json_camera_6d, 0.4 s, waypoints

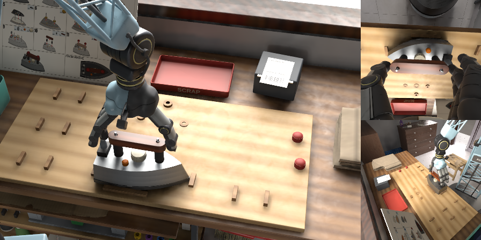R -104 41 1303, 0 70 71, -98 -15 16, 141, tips 0 -86 175, 30 95 176, 0 78 179, -30 95 176. Base. Camera 1088, -2 -71 -71
{"arm": {"position": [-0.104, 0.041, 1.303], "rotation": [-0.221, 0.697, -0.682, -0.975, -0.155, 0.157], "gripper": 0.141, "thumb": [0.000, -0.086, 0.175], "index": [0.030, 0.095, 0.176], "middle": [0.000, 0.078, 0.179], "ring": [-0.030, 0.095, 0.176]}, "base": [0.000, 0.000, 0.000]}

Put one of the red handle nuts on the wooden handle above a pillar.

{"arm": {"position": [-0.104, 0.041, 1.303], "rotation": [-0.221, 0.697, -0.682, -0.975, -0.154, 0.158], "gripper": 0.151, "thumb": [0.000, -0.089, 0.176], "index": [0.030, 0.121, 0.159], "middle": [0.000, 0.086, 0.178], "ring": [-0.030, 0.121, 0.160]}, "base": [0.000, 0.000, 0.000]}
